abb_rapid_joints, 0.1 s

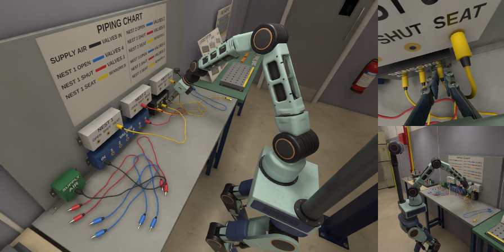R joints 36 37 14 97 20 18 -45, 648 -229 60, 54 0 -84, 1 -100 0, 13. Torso joints 327. Base. Camera 204 568 696, 27 -69 -67, -90 -43 8
MoveAbsJ [36.3,37.1,13.7,96.9,19.9,18.4,-45.2], vmax, fine, tool0;
g_MoveTo 13.3;
Set_torso [327.1];
Set_base [0.0,0.0,0.0];

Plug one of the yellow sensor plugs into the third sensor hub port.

MoveAbsJ [37.0,36.7,14.1,97.4,20.1,18.9,-45.5], vmax, fine, tool0;
g_MoveTo 24.5;
Set_base [0.2,0.0,0.0];
